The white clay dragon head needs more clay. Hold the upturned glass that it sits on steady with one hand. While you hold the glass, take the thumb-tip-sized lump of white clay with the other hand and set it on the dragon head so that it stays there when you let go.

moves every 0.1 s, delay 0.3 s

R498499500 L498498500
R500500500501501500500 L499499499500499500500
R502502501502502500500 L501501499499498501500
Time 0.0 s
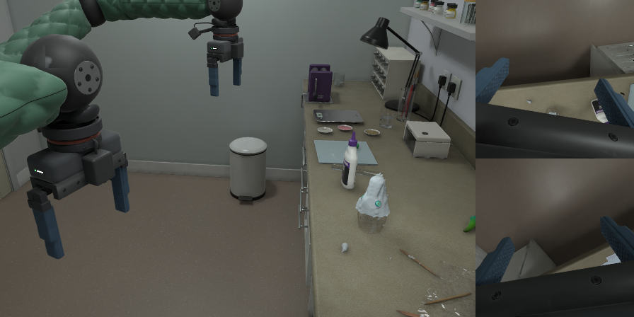C525 R449585367500600500547500588110e379546263 L491576513500600500547500588110e383528580

R506505503505505500500 L505506498497495503500
R510510505507507501500 L510510497495491504500
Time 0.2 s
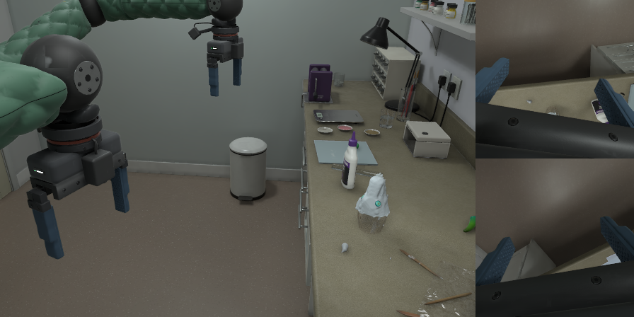C525 R449585368500600500548500588110e379546263 L492576513500600500546500589110e383528579

R515515507510510502500 L514514495493488506500
R519517509512513501500 L516516494491486507500
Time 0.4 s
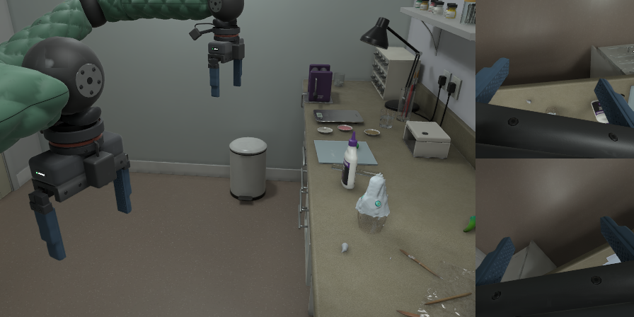C525 R450586368500600503550497587110e380548262 L493577513498600498544503590110e385529579

R520518510514514501500 L517517494490485507500
R520517510514514501500 L517517494491485507500
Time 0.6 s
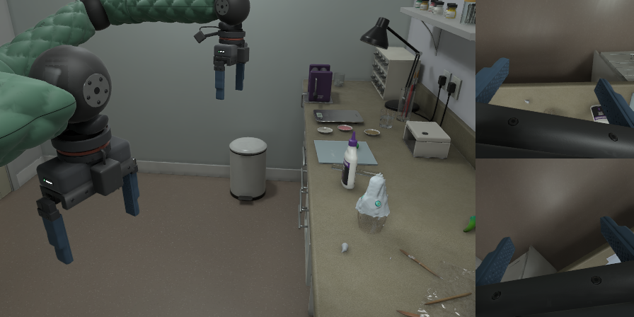C525 R453590370499600510556493583110e381552262 L496580512494600493536508593110e389532579

R519517510514514501500 L517517494491485507500
R520518509514514501500 L518517493491485508500
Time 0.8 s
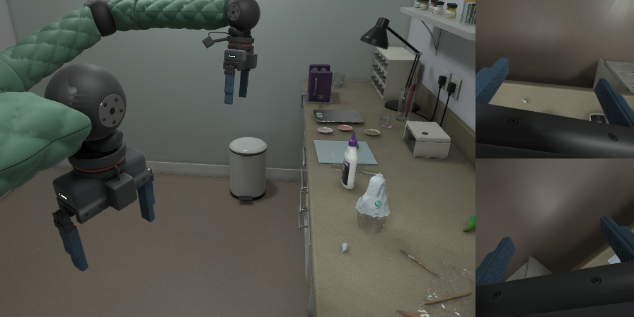C525 R458594372499598519564486575110e381558262 L500584511490598485525517595110e393537579

R521518509514513502500 L519517494491485507500
R521518509514513502500 L519517494491485507500
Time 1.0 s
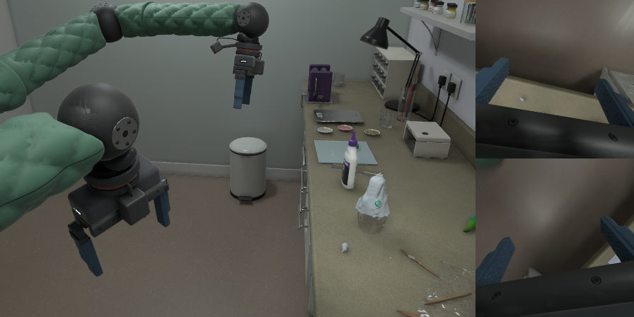C525 R462598374501596529571479567110e382564261 L504588510486597478514524596110e397542578

R522517510514514501500 L518517494491484507500
R521517510514514501500 L517517494491484508500
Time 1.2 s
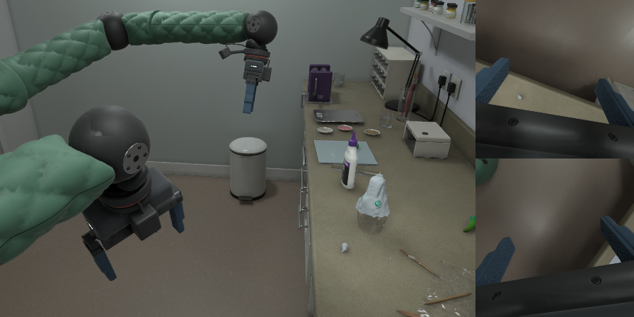C525 R467602375503593538577474558110e382570261 L508592508484594470502531595110e401548578

R521516509513514501500 L516517495491485507500
R521517509513514501500e502528505 L516518495490485507500
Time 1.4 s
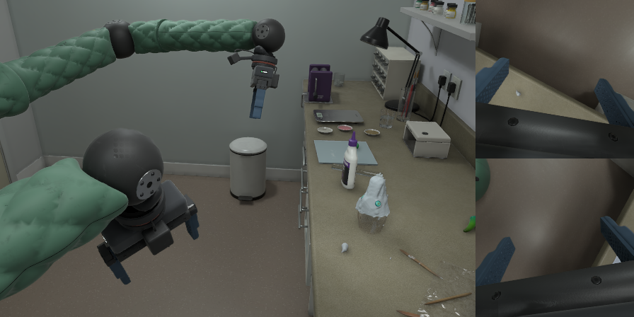C525 R472606378506588546583470547110e382576261 L513596507483591462489536592110e405555577

R522517509514514501500 L517517494491485507500e523571488
R522517508514514502500 L518518494491485508500e522574485
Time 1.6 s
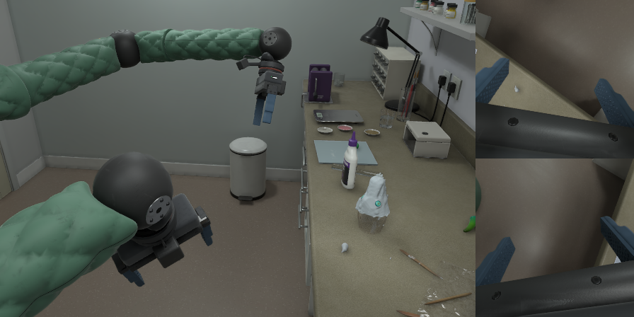C525 R476609379510584554587467536110e382582262 L517600506482587454477541588110e408562576

R522517508514514502500 L519517494491485507500e520562484
R522516508514514501500 L519517494491484507500
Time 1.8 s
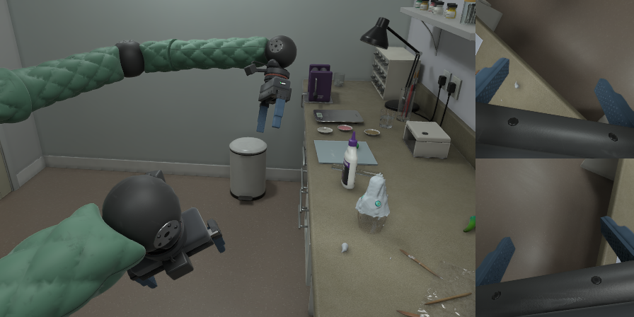C525 R481613381515578560591465523110e382587262 L521603505483583447465545582110e411572575

R522516508514514501500 L518515494491484507500
R522515508514514501500 L519515495490485507500
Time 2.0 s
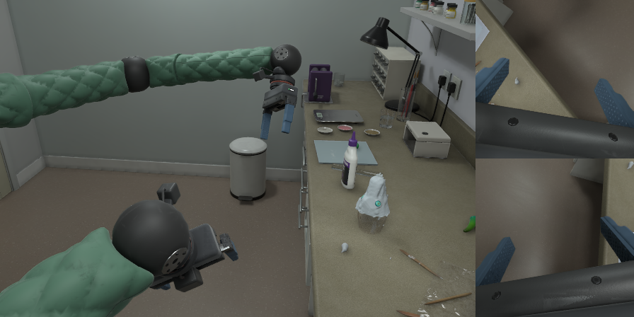C525 R486617383520573566593465511110e382593263 L526608503484578440454548575110e414582573

R522516508513514501500 L520516496490485507500
R523517507513514501500 L521516495491484507500
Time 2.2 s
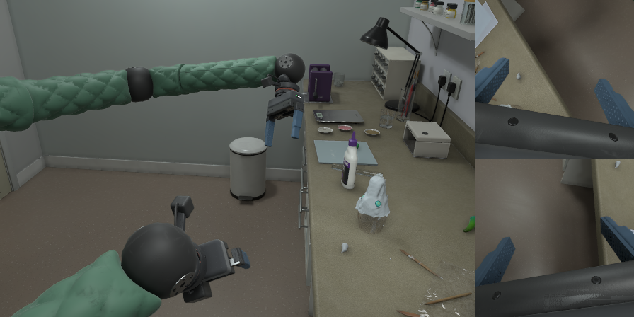C525 R491621385526566571594465498110e381600264 L530611502487574433443550566110e415588571

R523517507514514501500 L520516495491484508500
R522516506514514501500 L520516496491485507500
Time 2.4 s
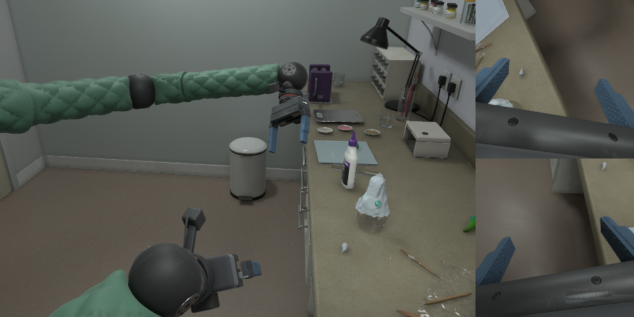C525 R496624386532560574593467486110e381605265 L535615501491568427434551556110e417594569

R522515506514514501500 L521516496491484507500
R522516507513514502500 L521516496491484507500
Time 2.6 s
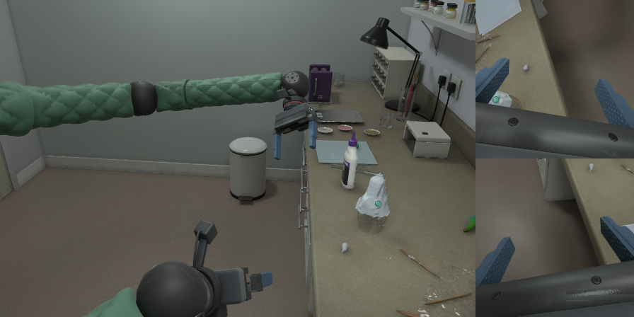C525 R501628388539553576592470474110e381611268 L540618500495563422426550545110e418599567

R523516506514514502500 L521516496491484507500
R523516506514514501500 L521516496491484507500
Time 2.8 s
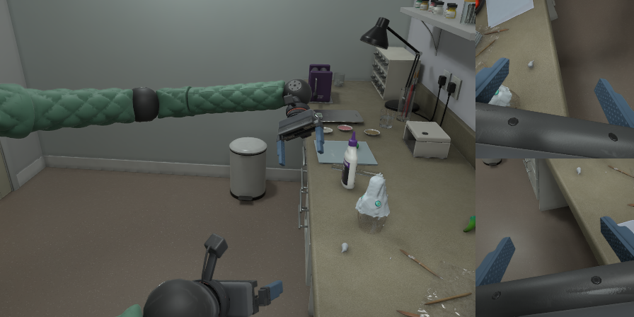C525 R506632389546546576589474462110e380617270 L544622499501558418419548533110e419603565

R523517505514515501500 L522516496490484508500
R522515505513514501500 L522516497491485507500
